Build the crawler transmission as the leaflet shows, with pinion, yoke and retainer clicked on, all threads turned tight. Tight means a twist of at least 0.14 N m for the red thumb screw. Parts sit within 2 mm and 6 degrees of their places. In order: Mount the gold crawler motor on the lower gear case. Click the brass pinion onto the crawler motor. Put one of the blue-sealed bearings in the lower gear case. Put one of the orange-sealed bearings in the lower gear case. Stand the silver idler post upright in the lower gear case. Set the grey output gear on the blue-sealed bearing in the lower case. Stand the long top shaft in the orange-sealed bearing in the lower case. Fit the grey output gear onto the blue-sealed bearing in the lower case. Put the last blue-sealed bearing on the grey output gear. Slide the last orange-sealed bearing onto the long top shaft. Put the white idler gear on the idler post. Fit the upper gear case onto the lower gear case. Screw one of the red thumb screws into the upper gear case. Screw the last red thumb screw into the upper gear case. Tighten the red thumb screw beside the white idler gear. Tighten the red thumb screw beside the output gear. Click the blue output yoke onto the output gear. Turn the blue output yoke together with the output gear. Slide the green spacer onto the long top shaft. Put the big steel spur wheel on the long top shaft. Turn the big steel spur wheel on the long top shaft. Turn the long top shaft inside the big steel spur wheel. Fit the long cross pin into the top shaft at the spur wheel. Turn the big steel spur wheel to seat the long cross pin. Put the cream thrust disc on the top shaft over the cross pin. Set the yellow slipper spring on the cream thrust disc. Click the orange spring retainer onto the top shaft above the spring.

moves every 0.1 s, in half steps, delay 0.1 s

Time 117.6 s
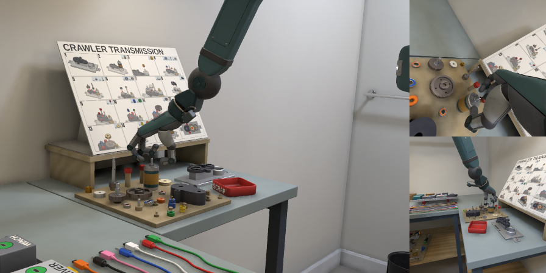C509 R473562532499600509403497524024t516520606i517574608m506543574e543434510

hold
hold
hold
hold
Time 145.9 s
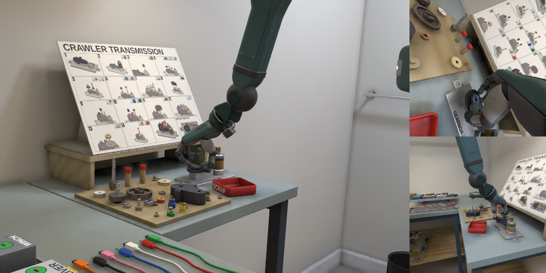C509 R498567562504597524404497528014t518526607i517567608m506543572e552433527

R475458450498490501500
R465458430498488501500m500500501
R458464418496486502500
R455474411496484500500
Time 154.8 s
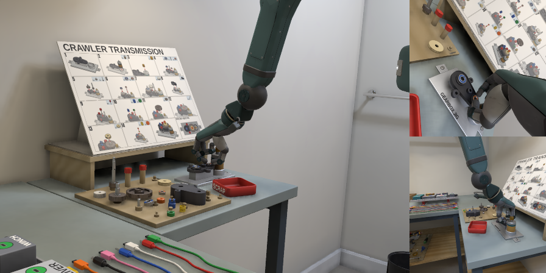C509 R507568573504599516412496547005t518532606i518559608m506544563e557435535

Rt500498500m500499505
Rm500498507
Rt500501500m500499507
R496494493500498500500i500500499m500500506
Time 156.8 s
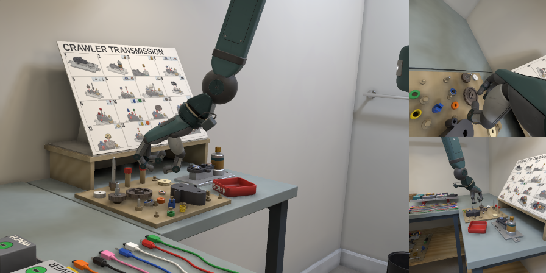C509 R477561505494599510400494506009t517530607i518565608m506544574e541429495

R471520434498490501500
R482516453498492501500
R488510470
R495504482
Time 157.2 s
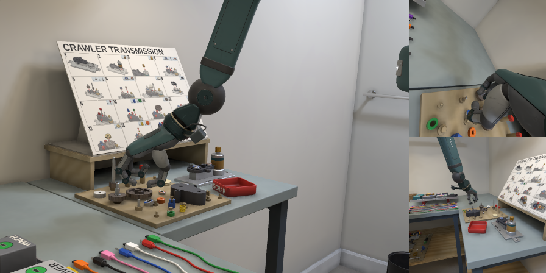C509 R471565493493599509400493499009t517530607i518565608m506544574e539434490

R498502492
hold
R500500500500500500500
hold
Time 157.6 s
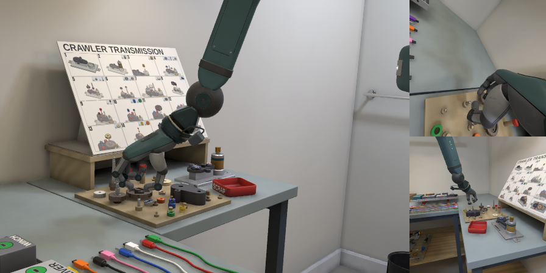C509 R471565492493599508400493498009t517530607i518565608m506544574e538434489

hold
R500514500t500504500i500495500
R500528500
R500530500t500500499i500499500
R500522500t500502499i500499499m500500499
R501510502t500498500i500499500m499500500
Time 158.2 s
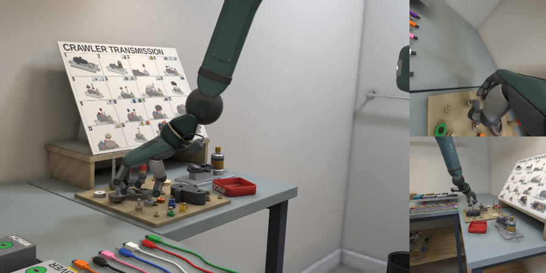C509 R470570492493599508400493498005t517532606i518561608m506544574e537439489

R501504502t500501499i500496499m500500499
Rt501503498i501495498m500500497
Rt501500500i500499500m500500501
Rt500503501i500497501
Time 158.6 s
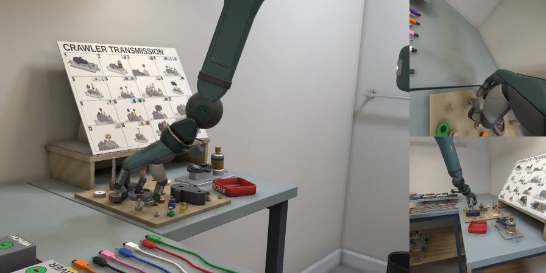C509 R471571492493599508400493498001t518534605i519558606m506544572e537439489

Rt499503502i500497502
Ri500496501
Rt500503500i501495500
Rt501503499i501495499
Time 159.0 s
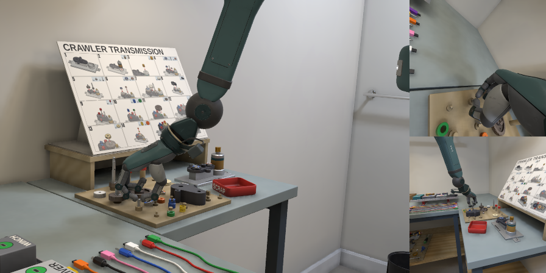C509 R471571492493599508400493498000t517537607i519555608m506543574e537439489

Rt500499499i500499499
R500500500t500501498i500498498m500500499
Rt500502498i500497498m500500497
R500498500t501503499
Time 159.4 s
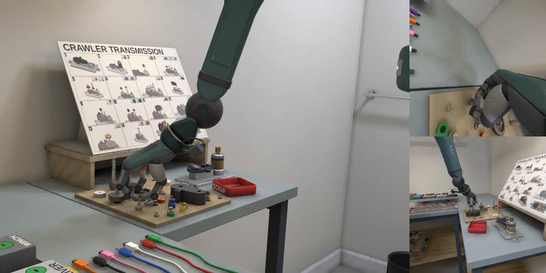C509 R471571492493599508400493498000t517537606i519553608m506543574e537439489

R500488500t501504498i501496498m500500497
R500478500t501503499i501497499m500500497
R500474500m500500497
R503476501m500500497
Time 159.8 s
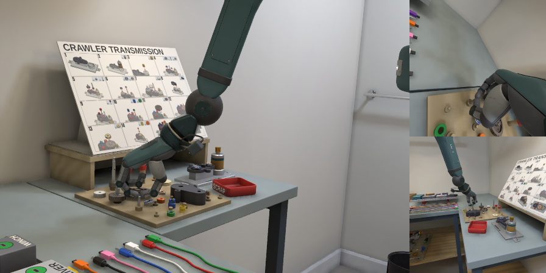C509 R471568492493599508400493498000t518537606i519553608m506544570e538436489

R500484500t500503499m500500497
hold
hold
hold
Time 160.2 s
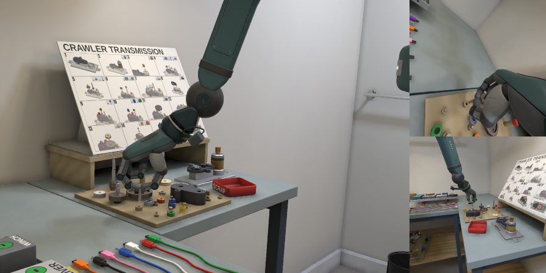C509 R471565492493599508400493498000t518537606i520553608m506544567e538434489

R508488519500504500500
R515476537500506500500
R520468550500510500500
R523466556500510500500
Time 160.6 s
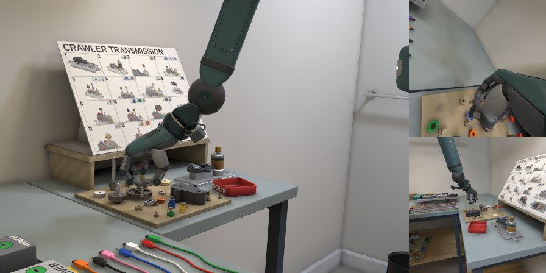C509 R473562496493599508400493501000t518537606i520553608m506544566e540430492

R523470560500512500500
R525474564500512500500
R527480567500514500500
R527482567500514500500
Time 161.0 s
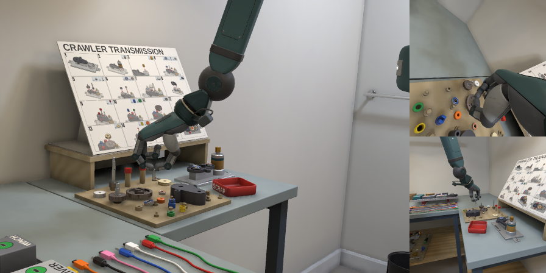C509 R478556508494599509401493510000t518537606i520553608m506544566e544424499

R528486569500514500500
R528492569500514500500
R528494569500514500500
R528496569500514500500
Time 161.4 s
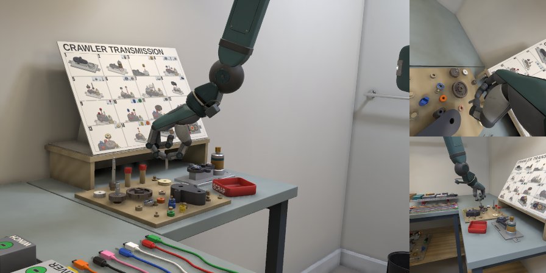C509 R483554522494599509402493520000t518537606i520553608m506544566e547421506

R529498571500514500500
R529500571500514500500
R528500569500514500500
R528502569500514500500
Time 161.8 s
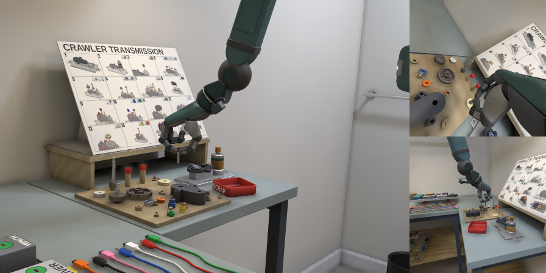C509 R489554536495599510405493530000t518537606i520553608m506544566e550421514

R528504569500514500500
R529506571500514500500
R529508571500514500500
R530512568500514500500
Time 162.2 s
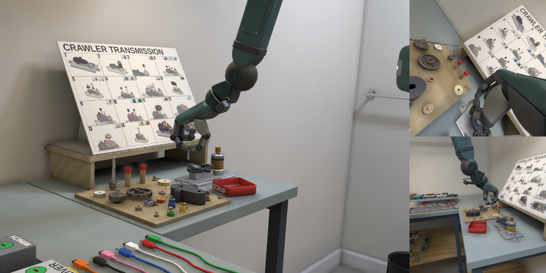C509 R495555549497599510409493540000t518537606i520553608m506544566e553422521

R529516566500514500500
R528518565500514500500
R525518559500512500500
R522518549500510500500
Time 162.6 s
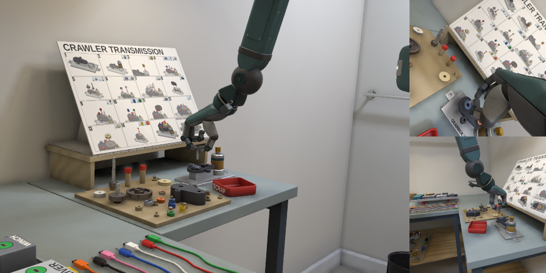C509 R501558562498599510413493549000t518537606i520553608m506544566e556426528

R515514537500506500500
R510508522500504500500
R506502511
hold
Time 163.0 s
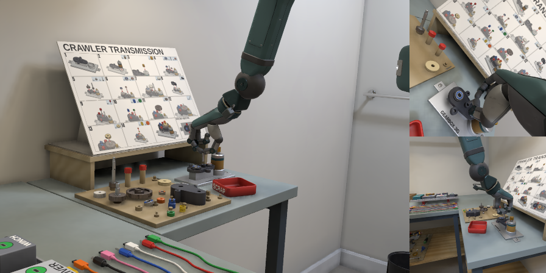C509 R503560569498599510416493553000t518537606i520553608m506544566e557428531

R501500502
hold
hold
hold
R498506501
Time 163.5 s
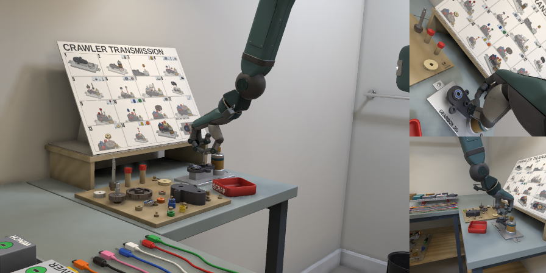C509 R503560569498599511416493553000t518537606i520553608m506544566e557428531

R498512501
R498514501
R498510501
R500508500t501503498
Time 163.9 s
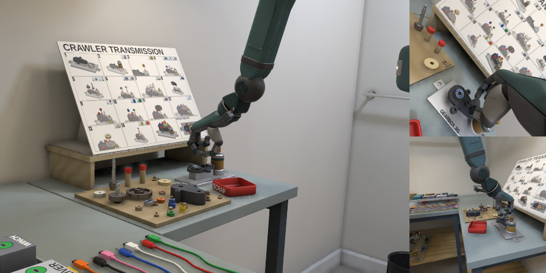C509 R503562569498599511416493553000t517537606i520553608m506544566e556430532

Rt501504498i500497498m500501499
Ri500496498m500501498
Rt501505498m500501498
Rt502506498i501495498m500500498
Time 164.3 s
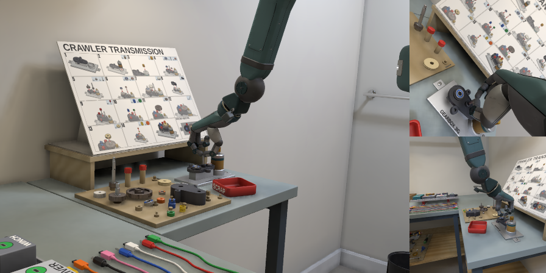C509 R503562569498599511416493553000t517536606i519553608m506545565e556430532

R502500499i501494497m500500498
R503496501
R501494502
R500492500t501505498i501496498
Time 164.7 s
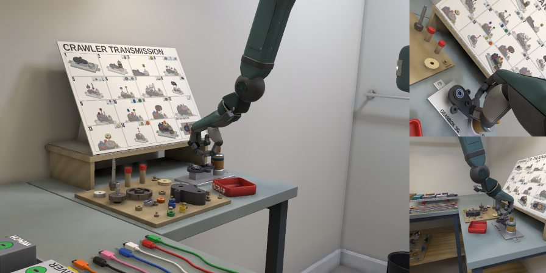C509 R503562569498599511416493553000t518537606i519552608m506545563e556430531

R500494500t500503499i500498499m500500501
Rm500500502
hold
Rm500500502
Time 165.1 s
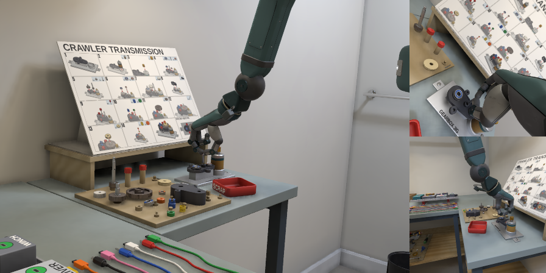C509 R503561569498599511416493553000t518537607i519553608m506545564e557429531

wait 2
R500504500500500500500
R500508500
R500510500
R500508500
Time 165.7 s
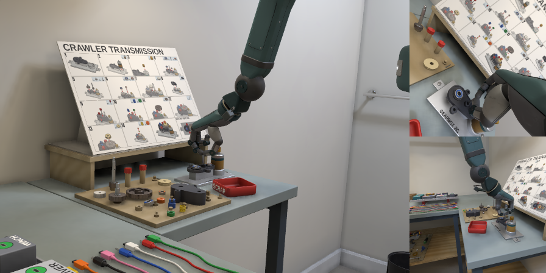C509 R503562569498599511416493553000t518537606i519552608m506544565e556430532

Rt500503498i500497498
R500504500
Rt500502499i501497499
Rt500503499i501496499m500500499
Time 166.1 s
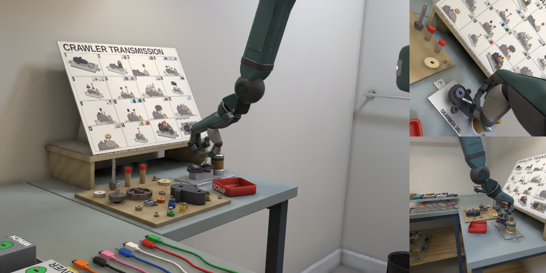C509 R503563569498599511416493553000t518539605i519551607m506544565e556431532

Ri501496498
Rt500505498i501495497m500500498
Rt500506498i500494497
hold
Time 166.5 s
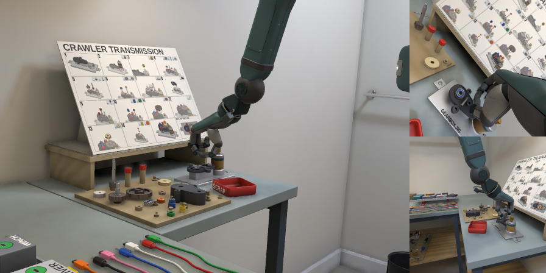C509 R503563569498599511416493553000t518539606i520550607m506545564e556431532

Rt500502500i500499500m500501498
Ri500500499m500500501
Rt500501499m500500503
Rm500500502
Rt500499499i500501499m500500502
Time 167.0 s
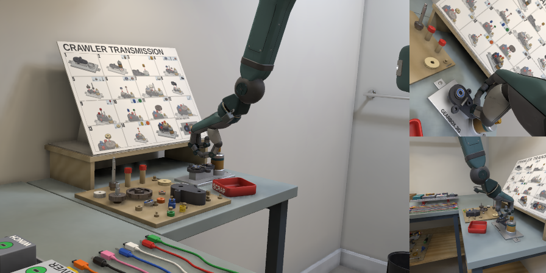C509 R503563569498599511416493553000t518539606i519551607m506545565e556431532

Rt500493502i499509501m500500502
Rt499487502i498516501m500498505
R499500498498502501500t499487501i498516501m500497506
R501502497496504502500m500500507
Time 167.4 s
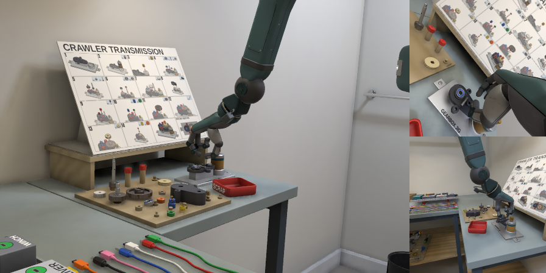C509 R503563569498599510416493553011t517528608i518565608m506543570e556431532

R501502497496506502500t500496499m500501505
R501502497496506502500t500499499
R499500498496504502500
R499500498496504502500
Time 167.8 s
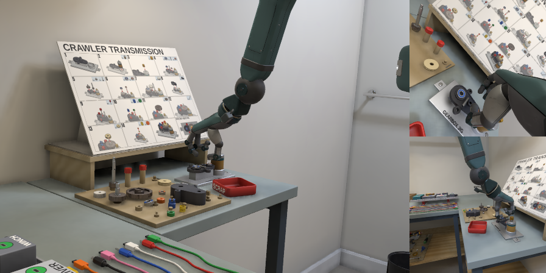C509 R503563569497600508418493557017t517525606i517569608m506544574e556431532

R499500498496504502500
R501502497496504502500
R501502497496504502500
R501502497496504502500
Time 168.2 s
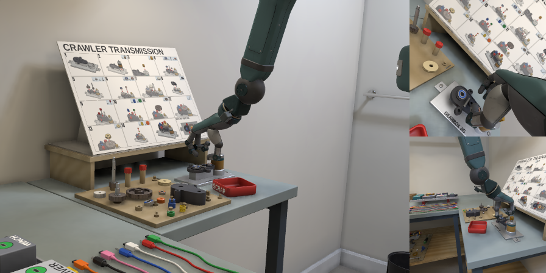C509 R503564568496600505420494559017t517525606i517569608m506544574e556431532

R501500497496504502500
R501500497496504502500
R499500498496504502500
R499502498496504502500
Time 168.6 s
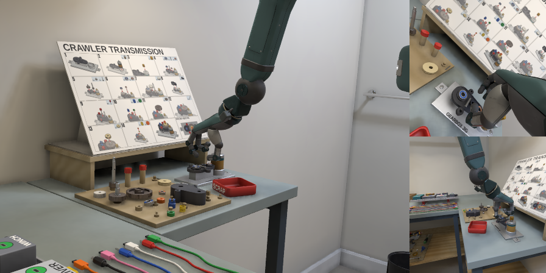C509 R503564567495600503422494562017t517525606i517569608m506544574e556431532

R501502497496504502500
R501502497496504502500
R501500497496504502500
R499500498496504502500
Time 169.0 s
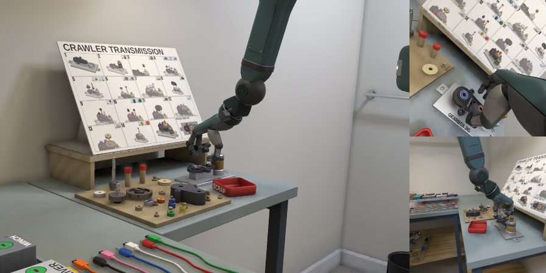C509 R503564567494600501424495564017t517525606i517569608m506544574e556431532

R500500500496504502500
R502502499496504502500
R501502497496504502500
R501502497496504502500
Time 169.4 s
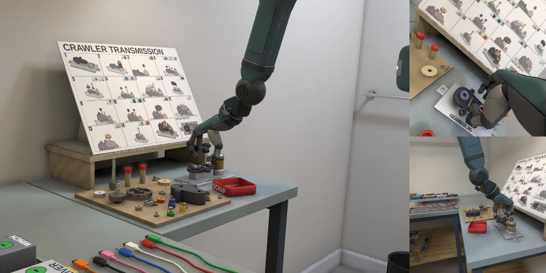C509 R503565566492600499426495567017t517525606i517569608m506544574e556431532

R499500498496504502500
R499500498496504502500
R499500498496504502500
R501504497
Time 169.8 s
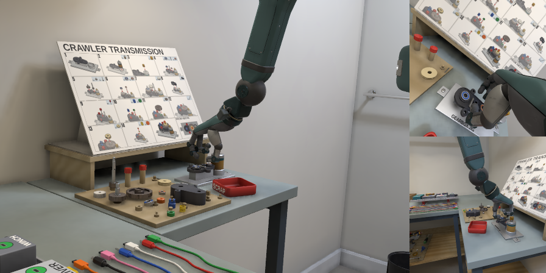C509 R503565566491600496428496569017t517525606i517569608m506544574e556431532

R502510499498502501500
R500514500
R500514500
R500514500
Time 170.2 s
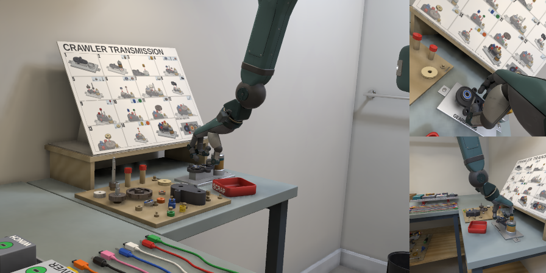C509 R503567566491599496429496570017t517525606i517569608m506544574e555433532

R500512500
R500508500
hold
hold
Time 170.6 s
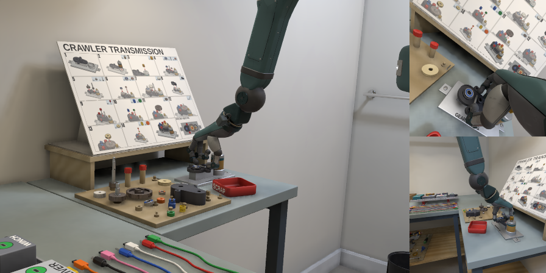C509 R503569566491599496429496570017t517525606i517569608m506544574e555435532

Rt500501500i500498499
Rt501505500i501494499
hold
Ri501495500
Ri500496500
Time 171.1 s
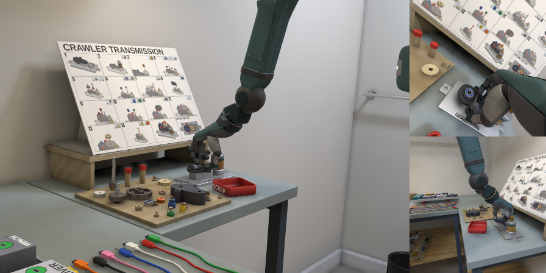C509 R503569566491599496429496570010t518529606i518564608m506544574e555435532

Rt500498499i500499499
Rt499501498i500497498m500500498
Rt500504498i501495498m500500497
Rm500500497
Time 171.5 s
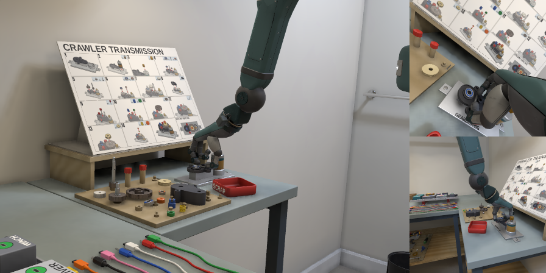C509 R503569566491599496429496570008t517529605i518561606m507544573e555435532

R500492500t501505499i501495499m500500497
R500478500t501505499i501496499m500500497
R500476500t500502502i500498502m500500503
R500486500t500502502i500498502
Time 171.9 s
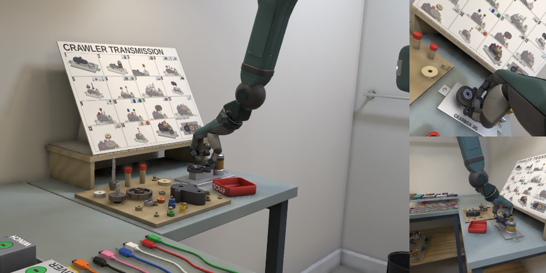C509 R503566566491599496429496570000t518535605i519556606m507543570e555432532

Rt500502502i500497502
Rt500503501i500496501
R500500500t499504500i500496500
Rt499491500i498513500
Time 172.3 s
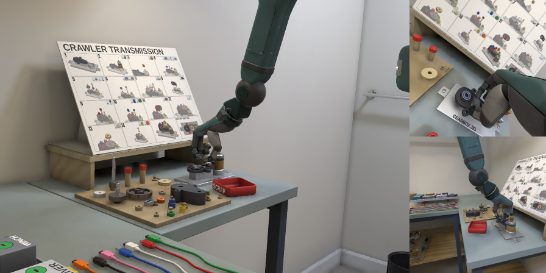C509 R503565566491599496429496570000t518537607i519553608m507544574e555432532

Rt499487500i498516500
hold
hold
hold
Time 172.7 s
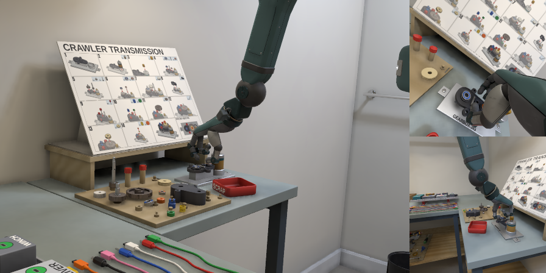C509 R503565566491599496429496570016t517525607i517568608m507544574e555432532

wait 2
R500502500
R498504501502498499500
R499504503
R499504503502498499500
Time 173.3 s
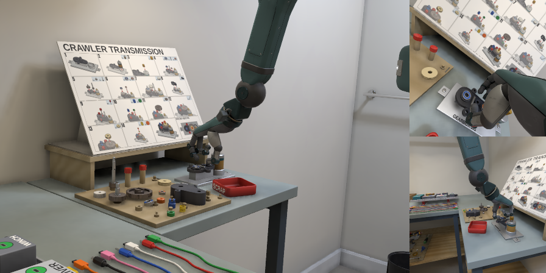C509 R503566566491600496428496569017t517524607i517569608m507544574e555433532

R501506502502498499500
R500506500502496499500
R500504500
R498504501502498499500
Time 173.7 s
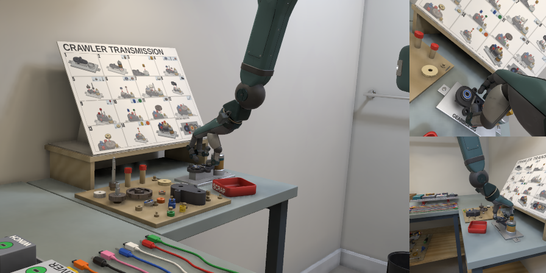C509 R503567566492600498427496568017t517524607i517569608m507544574e555433532

R500508500
R500510500
R500510500
R500508500
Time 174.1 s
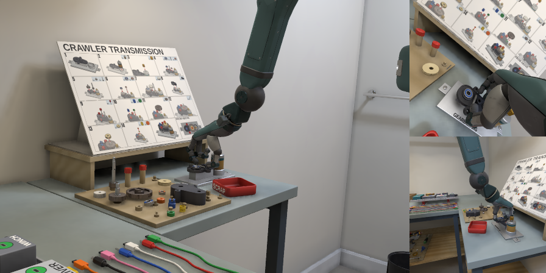C509 R503569566492600498426495567017t517524607i517569608m507544574e555435532

hold
hold
Rt501505500i501494500
hold
Ri501494500
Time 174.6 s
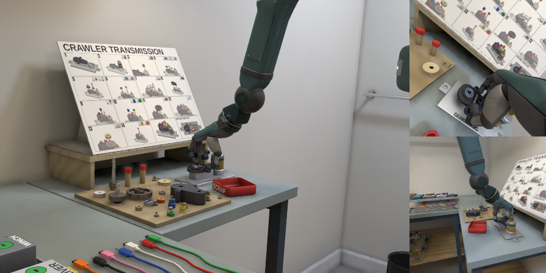C509 R503569566492600498426496567013t517527606i517566608m507544574e555435532

Ri500494500
Rt499499500i500498499
Rt500501498i501497497m500500499
R500502500t500502498i501497497m500500497
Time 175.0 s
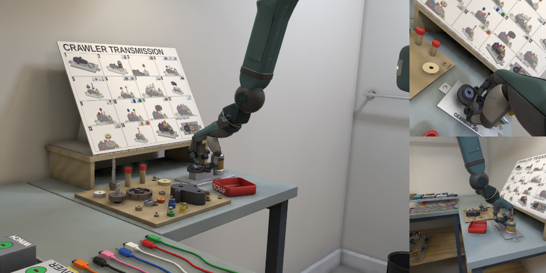C509 R503569566492600498426495567011t517527607i518563608m507544574e555435532

Rt501504498i501495498
Rt500505499m500500497
Ri501493498m500500497
R500500500t500505498m500500497
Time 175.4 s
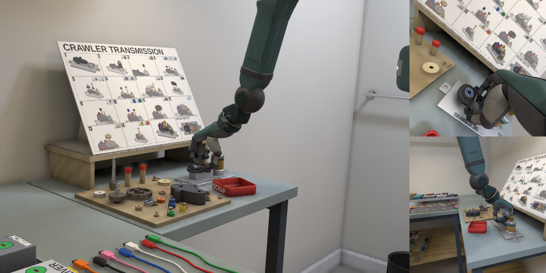C509 R503569566492600498426495567010t518528607i518563608m507544570e555435532

R500494500
R500486500m500500497
R500478500
R500474500
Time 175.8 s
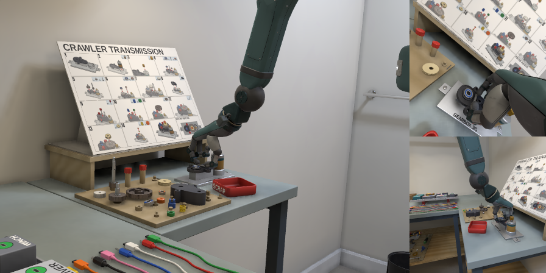C509 R503567566492600498426495567010t518529607i518563609m507544567e555433532

R500474500i501492496m500500497
R500478500
R498486501
Rm500501499
